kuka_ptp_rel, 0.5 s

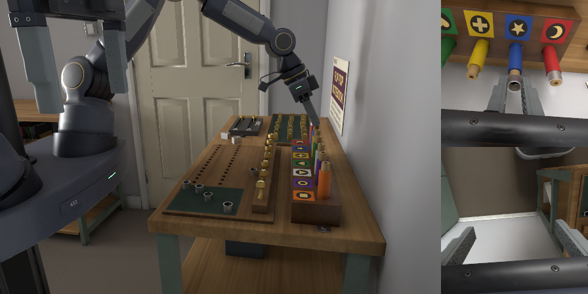R joints -23 2 -16 101 -20 80 11, 377 -252 1091, 0 0 -100, 0 100 0, 110. L joints -7 43 -27 76 7 34 -18, 655 311 930, 45 0 -90, 0 100 0, 18. Torso joints 498. Base. Camera 589 -552 1136, -21 92 -32, 98 21 -3

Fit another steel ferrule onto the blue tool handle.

R: PTP_REL {A1 -0.03, A2 -0.12, A3 0.02, A4 0.09, A5 -0.04, A6 0.01, A7 0.05}
L: PTP_REL {A1 2.20, A2 9.97, A3 -1.35, A4 -20.71, A5 -1.69, A6 27.10, A7 3.85}
L: GRIP(10.1)
